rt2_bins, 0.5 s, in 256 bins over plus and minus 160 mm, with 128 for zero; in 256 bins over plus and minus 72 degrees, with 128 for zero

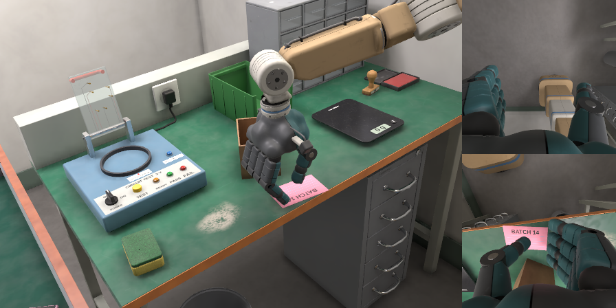R 380 -652 65, -8 1 -100, 98 -17 -8, 35, tips 0 -32 180, 43 29 183, 14 29 183, -14 29 183, -43 29 183. L 653 241 309, 0 0 -100, 0 -100 0, 156, tips 0 97 180, 43 -93 183, 14 -93 183, -14 -93 183, -43 -93 183. Camera 913 -7 678, -44 -72 -54, -82 57 -9

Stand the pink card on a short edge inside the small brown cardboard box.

0 126 131 105 129 128 128 196 128 128 128 128 128 128 128 128 128 128 128 128 128 128 128 128 128 128 128 128 128 0 128 128 128 128 128 128 128 128 128 128 128 128 128 128 128
